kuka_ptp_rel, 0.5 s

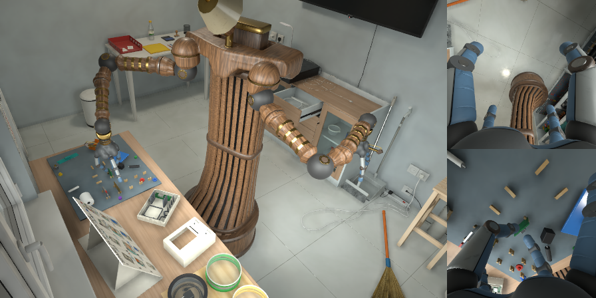R joints 68 91 -117 114 77 -64 -114, 572 -395 67, 4 -1 -100, -96 28 -4, 19, tips 0 -20 179, 146 0 157, 0 19 179, -146 0 157. L joints 62 76 87 115 -79 -99 53, -153 714 211, 0 0 -100, 66 75 0, 195, tips 0 110 179, 110 0 179, 0 -110 179, -110 0 179. Torso joints 347. Base. Camera 1322 837 1279, -66 -42 -62, -58 82 6

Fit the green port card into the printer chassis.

R: PTP_REL {A1 -0.50, A2 -0.60, A3 -1.33, A4 -0.70, A5 -0.96, A6 1.06, A7 0.32}
R: GRIP(19.8)
L: PTP_REL {A1 0.06, A2 0.05, A3 -0.06, A4 -0.02, A5 -0.06, A6 -0.04, A7 -0.03}
